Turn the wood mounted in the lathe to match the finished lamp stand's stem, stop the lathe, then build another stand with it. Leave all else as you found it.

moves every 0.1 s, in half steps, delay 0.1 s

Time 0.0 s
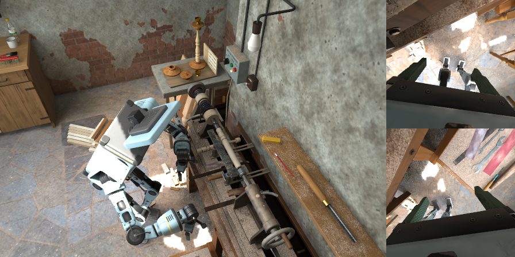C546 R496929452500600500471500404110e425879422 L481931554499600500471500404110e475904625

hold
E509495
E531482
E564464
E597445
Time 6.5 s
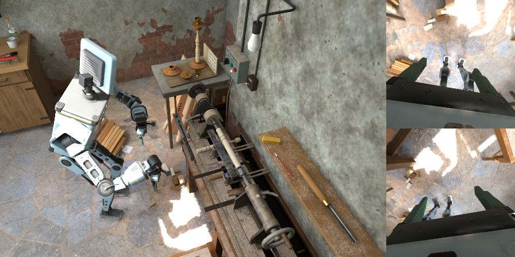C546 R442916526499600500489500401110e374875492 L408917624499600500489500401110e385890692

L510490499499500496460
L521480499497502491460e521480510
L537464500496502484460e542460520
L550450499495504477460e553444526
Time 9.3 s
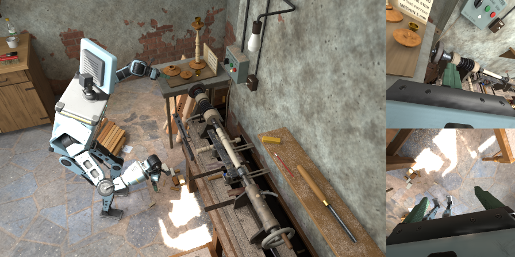C546 R442915526500600500489500401110e374875492 L461812675593535506520461410000e388835733

L525464565482474484500
L525470563479476484500
L526474561479476484500
L529478561479476484500
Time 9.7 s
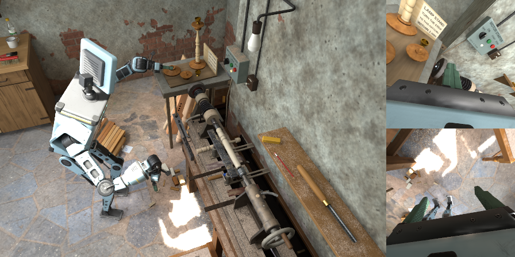C546 R442915526500600500489500401110e374875492 L467805689595526519531445422000e386836734

L529484558479478484500
L530488557479478484500
L529488558479476484500
L529492558480476483500
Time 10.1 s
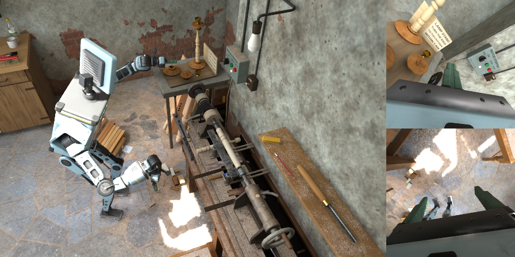C546 R442915526500600500489500401110e374875492 L473801702593519532536430438000e386838733

L528494560480476483500
L525498563480476483500
L522500562482476481500
L520500564483476480500
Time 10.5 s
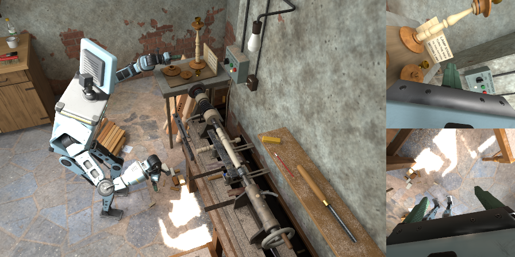C546 R442915526500600500489500401110e374875492 L479800715588513546535417456000e388841731

L518502567485476479500e500510497
L516504568485476479500e500510497
L512508569486476480500e501512496
L511510568488476479500e503514494
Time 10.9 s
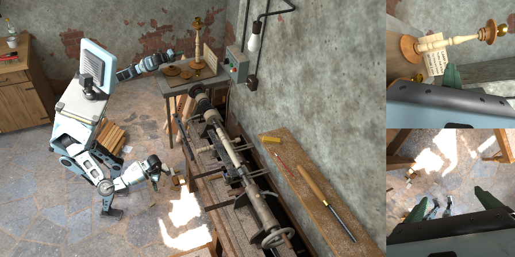C546 R442915526500600500489500401110e374875492 L483800730580507560528408473000e388844730

L509510564490478479500
L505508554492482483500
L501508538494488489500
L501504524497492491500
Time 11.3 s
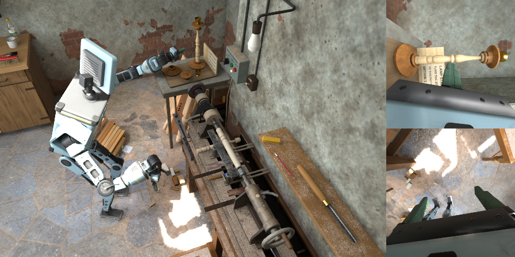C546 R442915526500600500489500401110e374875492 L485803743570501571518403484000e389847729

L500502511
hold
hold
L506504509
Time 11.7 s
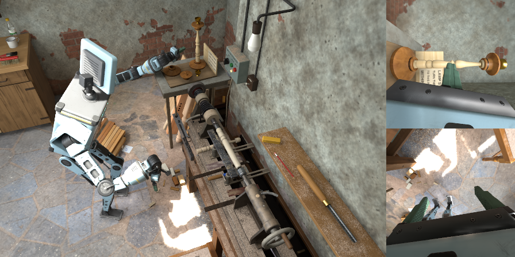C546 R442915526500600500489500401110e374875492 L485803745569500573516402485000e389847729

L513508519
L522516531
L532520544e503498497
L542526557e507496496
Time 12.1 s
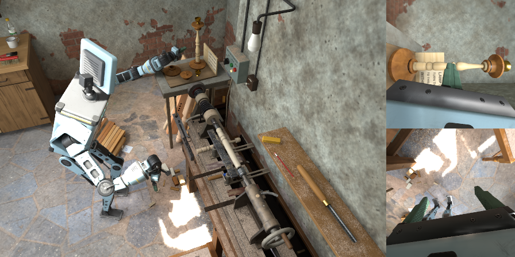C546 R442915526500600500489500401110e374875492 L489805751569500573516402485000e389847729

L546528564e511496492
L543530559e517498489
L535522550e517494489
L525518534
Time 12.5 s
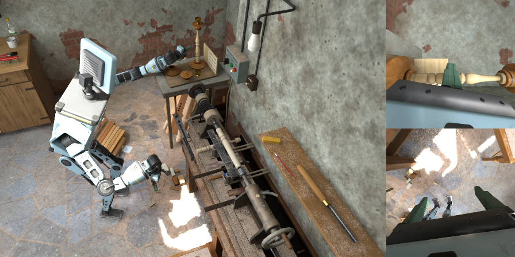C546 R442916526500600500489500401110e374875492 L498811764568500573516402485000e392846726

L515508521
L508506509
hold
L500500500
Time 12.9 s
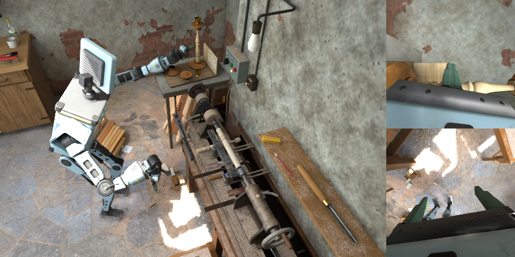C546 R442915526500600500489500401110e374875492 L501813768569500573516402485000e394846725

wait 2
L500492500
L500482500
L500468500
L500456500
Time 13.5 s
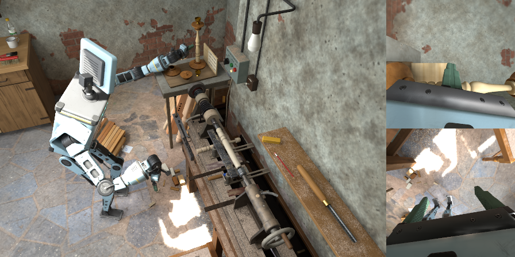C546 R442915526500600500489500401110e374875492 L501808768569500573516402485000e395844725

L499448501
L499452499
L499464499
L500478500
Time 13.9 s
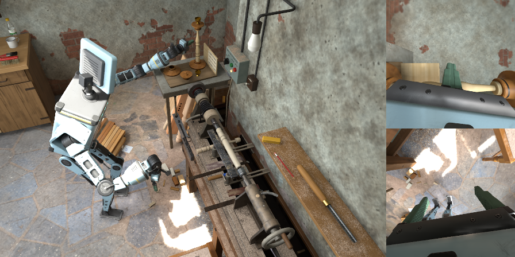C546 R442915526500600500489500401110e374875492 L501799768569500573516402485000e398840724

L501490501
hold
hold
hold
L500492500
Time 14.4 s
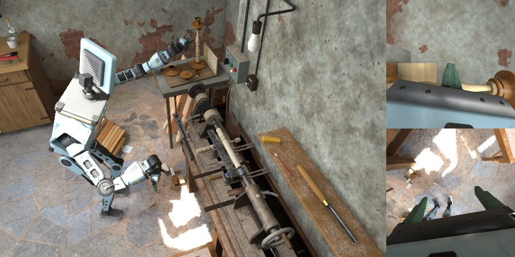C546 R442915526500600500489500401110e374875492 L501798768569500573516402485000e398839723

L500480500e504484501
L499462499
L497448500
L500440500
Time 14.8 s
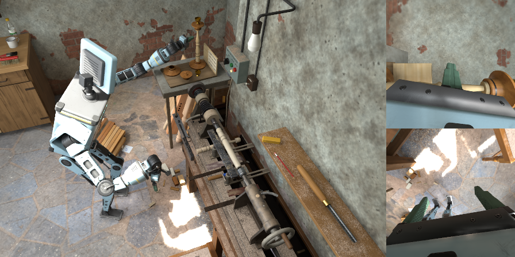C546 R442915526500600500489500401110e374875492 L501791768568499573516402485000e400835722

L500444500
L500458497
L501474499
L500488500
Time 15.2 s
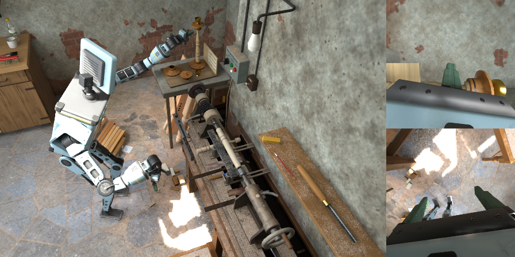C546 R442915526500600500489500401110e374875492 L501781768568500573516402485000e404829720

hold
L500500500
hold
R500500503500500500460 L499500499
R501506510503500497460 L493500493
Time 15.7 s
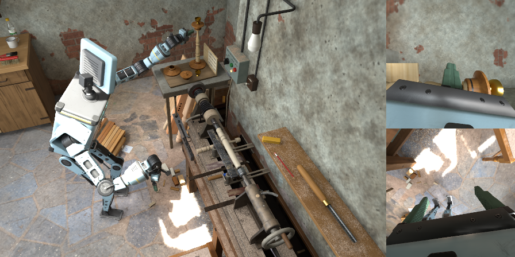C546 R442915526500600500489500401107e374875492 L501781768569499573515402485000e404829720

R504512521504502493460 L486500486
R505520540510506487460 L473500473
R506528558516508482461 L462500459501500501500e474520522
R508530571520510478500 L458500451507502504500e470518527
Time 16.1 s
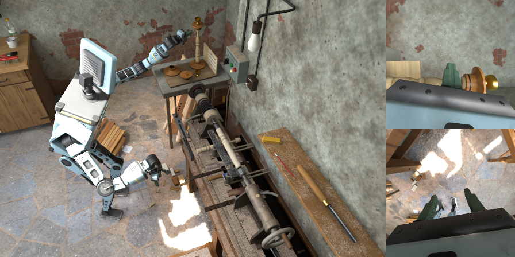C546 R443920536511599509485511402042e371879494 L494781760569499573516403483000e400832723

R508528576524512476500 L458500449513504507500e470516527
R506522578526512475500 L469502452518506510500e469514525
R503516575526512478500 L481502457524506513500
R502508571526514478500 L486500463527508516500
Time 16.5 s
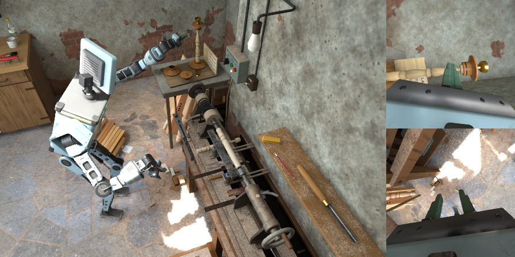C546 R444924551527593524480530407039e364887499 L488781751572495569522407470000e394835728

R501504566527516479500 L490502467529510519500
R499496559527516479500 L492502469531510517500
R498492555529516481500 L493502467531510517500
R497488551529516481500 L495502466531510517500
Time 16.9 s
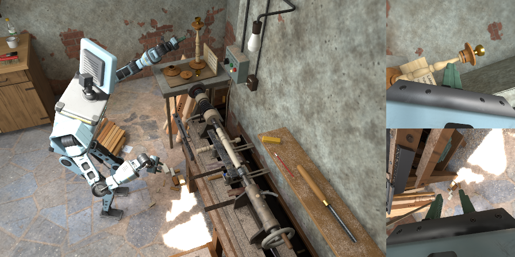C546 R444924564544581538476551418039e355895504 L486781744578490562530420448000e388835733

R495482547529516481500 L495502466531510517500
R494478540527516482500 L493504467530510516500
R495474535527518482500 L492504469530510516500
R493472530528518483500 L493504467531510517500
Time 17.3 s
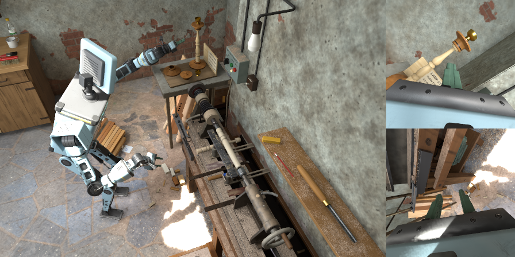C546 R443919574560565546474571434039e345900510 L485782737584486553535438429000e382834736

R491468523528518483500 L495504466531510517500
R491466517527518482500 L493502467531510517500
R490464513527518482500 L493504467531510517500e479482512
R487462507527518485500 L493504467530510516500e479482512
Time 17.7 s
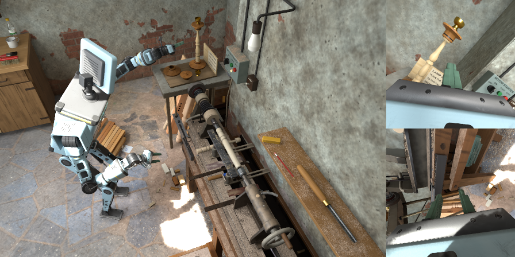C546 R441912577574546549477586454039e333904518 L483783729589486543536462415000e378831739

R487460501527520485500 L493504467530510516500
R487456496527520482500 L493504467531510517500
R483456491527520482500 L493504467530510516500
R479456484526520483500 L495506472525508514500
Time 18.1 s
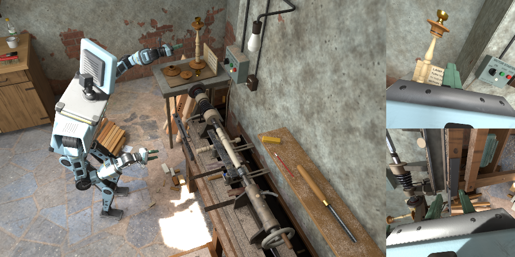C546 R437901576587524543484596479039e320906526 L482784721594489532531489406000e374828741

R479454479524520482500 L495504480520506512500
R480456477521520482500 L497502486513504507500
R482464479519516485500 L499502490507504504500
R485474484513512490500
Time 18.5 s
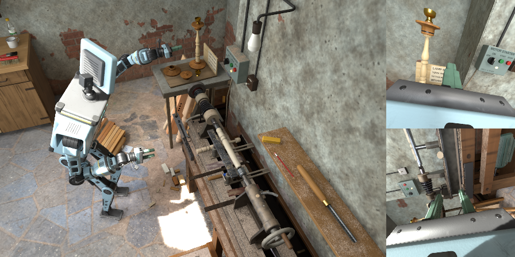C546 R433893572593509535493600494039e309905534 L481785719595491529529499404000e373827741

R489484489509508494500 L499500499501500501500
R496494496
hold
hold
